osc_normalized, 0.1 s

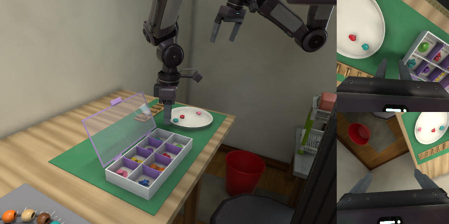R 377 -74 1066, 26 -4 -96, 25 97 2, 110. L 370 296 842, 0 0 -100, -53 84 0, 29. Camera -19 819 1169, 54 -73 -42, -79 -61 3

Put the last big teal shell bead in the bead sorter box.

[0.000, 0.000, 0.000, 0.000, 0.000, 0.000, -1.00, 0.036, -0.134, -0.021, 0.000, 0.000, 0.087, 0.47]
